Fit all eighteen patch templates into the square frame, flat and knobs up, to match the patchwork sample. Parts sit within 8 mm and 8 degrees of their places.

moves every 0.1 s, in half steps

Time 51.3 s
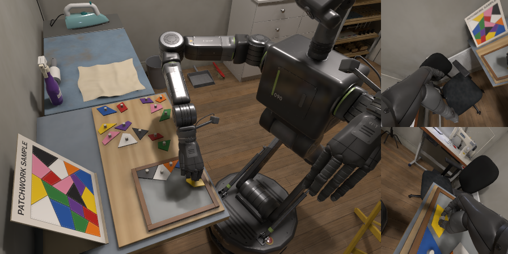C545 R513691386500600500527500404000t515537625i516559625m507545567r490541560l478541554e488624483 L574605331500600500579500561096t515512623i521394624m504394625r487393622l472396602e652602320

R503510508500508500500
R502512506
R502510506
R504508507e500496500
R507504508e501494502
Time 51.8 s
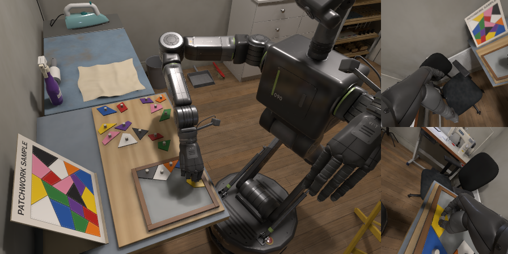C545 R513694387500600500524500403000t515537625i516559625m507545567r490541560l478541554e488624483 L574605331500600500579500561096t515512623i521394624m504394625r487393622l472396602e652602320

hold
hold
R501500502
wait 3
Rt501504499i500497499
R501496504t500499500i500499500
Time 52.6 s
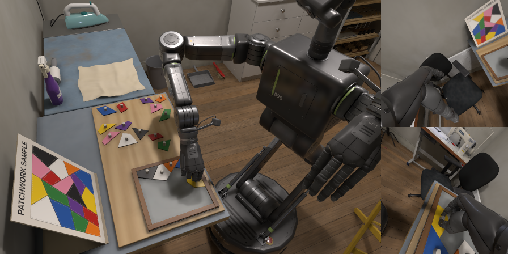C545 R514694388500600500524500403001t515537625i516560626m507545567r490541560l478541554e488624483 L574605331500600500579500561096t515512623i521394624m504394625r487393622l472396602e652602320

Ri500501500
R501492502t500498500i500502500
R501486502t500498500i500502500
R497476503t500497500i499503500
R487466513500502500500t500491500i499508500m500500502r500500502l500500502
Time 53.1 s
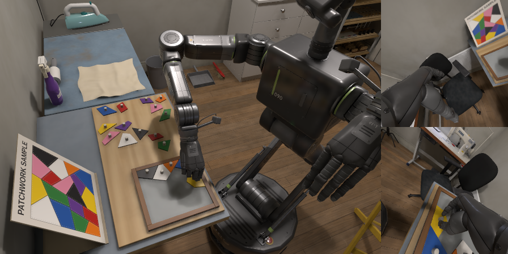C545 R514692388500600500524500403006t514533625i515563626m507545567r490541560l478541554e488623484 L574605331500600500579500561096t515512623i521394624m504394625r487393622l472396602e652602320

R471458527500506500500i500506500m500498504
R447464550500510500500m500499505
R427476570500514500500m500499504r500500502l500500502
R407488587500516500500e512498595
R399494594500518500500m500500502r500500502e517500593
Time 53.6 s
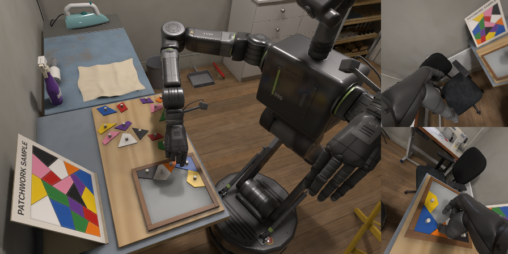C545 R498686401500600500514500401015t514526625i515568626m507543573r490541563l478541557e489621499 L574605331500600500579500561096t515512623i521394624m504394625r487393622l472396602e652602320

R393498596500520500500r500500502l500499501e522502594
R393498596500520500500e525506586
R395500595500520500500r500500502e525510574
R393496596500518500500r500499501l501500501e527506565
R396500597502518499500r500499501l501500501
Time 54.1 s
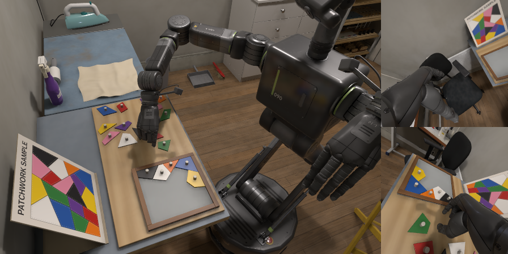C545 R472686423501600499498499400015t514526625i515568626m507543574r490541565l478540558e495622518 L574605331500600500579500561096t515512623i521394624m504394625r487393622l472396602e652602320

R393498596503518501500
R395500595501520502500l500499501
R396500593500520500500
R402506589500518500500
R411514579500516500500e504504507
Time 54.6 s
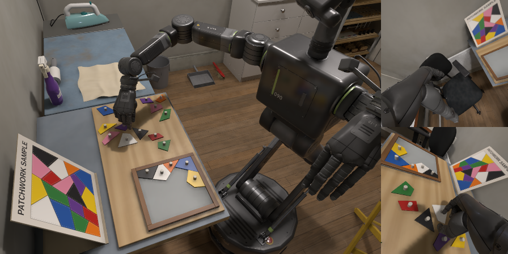C545 R448687445501600500483500401015t514526625i515568626m507543574r490540566l478539560e499625526 L574605331500600500579500561096t515512623i521394624m504394625r487393622l472396602e652602320

R431526564501512502500
R453528542501508502500
R477522520
hold
hold
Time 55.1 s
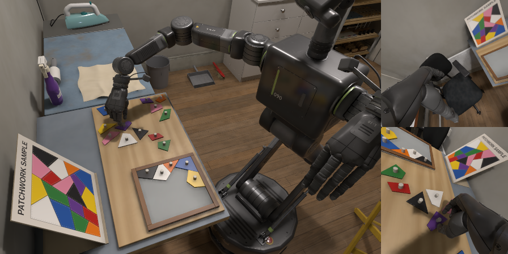C545 R439691452500600500479500402015t514526625i515568626m507543574r490540566l478539560e498626526 L574605331500600500579500561096t515512623i521394624m504394625r487393622l472396602e652602320

hold
hold
R502508499t501504500i500496500
R502518499t501506500i500494500
R502522499t501506500i500494500
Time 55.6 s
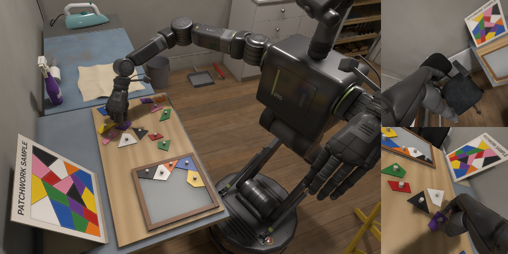C545 R439694452500600500479500402009t515530625i516564626m507543574r490540566l478539560e498627526 L574605331500600500579500561096t515512623i521394624m504394625r487393622l472396602e652602320

R502516499t500505500i500493500
R502508499t500505500i501493500
Rt500505500i501493500
Rt500506500i501493500
Rt500504498i500495498
